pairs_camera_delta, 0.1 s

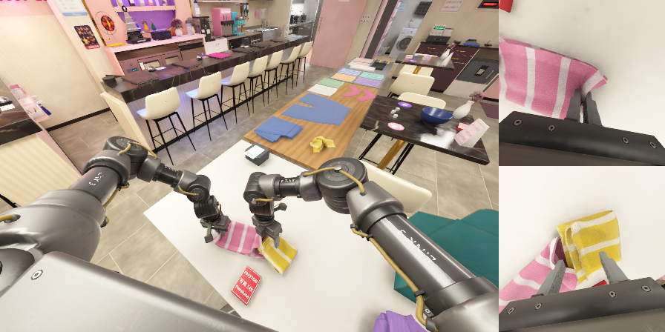R 83 299 679, 19 82 54, 69 28 -67, 64. L -123 298 744, 15 72 68, -96 -5 28, 7. Base. Head 15 45. Camera 754, 0 -71 -71

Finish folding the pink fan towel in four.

R: position x=+0 y=-13 z=-14 rotation rx=+3.6 ry=-2.5 rz=+2.5 | L: position x=+0 y=+1 z=+1 rotation rx=-0.1 ry=-0.2 rz=+0.2 grip=-2 | base forward=+0 left=+0 turn_left=+0.0
